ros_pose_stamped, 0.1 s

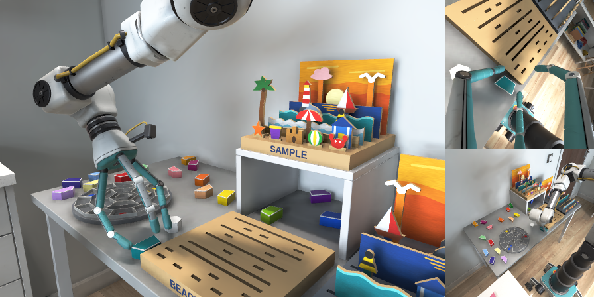R 368 -93 61, 7 -59 -80, -95 -28 13, 78, tips 0 -45 200, 39 22 200, -39 22 200. Base. Camera 110 -581 346, 65 72 -24, 74 -67 -2
pose: {position: {x: 0.3685, y: -0.0927, z: 0.0606}, orientation: {x: 0.773, y: -0.551, z: 0.210, w: 0.235}}
gripper: {position: 0.0780}
thumb: {thumb_x: 0.0000, thumb_y: -0.0454, thumb_z: 0.1996}
index: {index_x: 0.0394, index_y: 0.0225, index_z: 0.1996}
middle: {middle_x: -0.0394, middle_y: 0.0225, middle_z: 0.1996}
base: {forward: 0.0000, left: 0.0000, turn_left: 0.000}

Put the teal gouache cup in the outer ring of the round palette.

pose: {position: {x: 0.3731, y: -0.0844, z: 0.0412}, orientation: {x: 0.813, y: -0.461, z: 0.207, w: 0.290}}
gripper: {position: 0.0783}
thumb: {thumb_x: 0.0000, thumb_y: -0.0449, thumb_z: 0.1996}
index: {index_x: 0.0388, index_y: 0.0226, index_z: 0.1996}
middle: {middle_x: -0.0388, middle_y: 0.0226, middle_z: 0.1996}
base: {forward: 0.0001, left: -0.0001, turn_left: 0.000}
